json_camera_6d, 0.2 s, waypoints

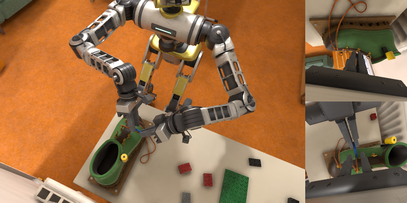R -68 90 761, 11 86 49, -37 49 -79, 24. L -32 118 760, -77 30 56, -37 50 -78, 5. Base. Camera 862, 3 -52 -85
{"right": {"position": [-0.068, 0.090, 0.761], "rotation": [0.922, 0.094, -0.376, -0.371, 0.494, -0.786], "gripper": 0.024}, "left": {"position": [-0.032, 0.118, 0.760], "rotation": [0.517, 0.812, 0.272, -0.375, 0.500, -0.781], "gripper": 0.005}, "base": [0.000, 0.000, 0.000]}

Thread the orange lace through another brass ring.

{"right": {"position": [-0.082, 0.091, 0.762], "rotation": [0.931, 0.183, -0.316, -0.366, 0.474, -0.801], "gripper": 0.024}, "left": {"position": [-0.036, 0.137, 0.769], "rotation": [0.429, 0.848, 0.311, -0.368, 0.478, -0.797], "gripper": 0.000}, "base": [0.000, 0.000, 0.000]}
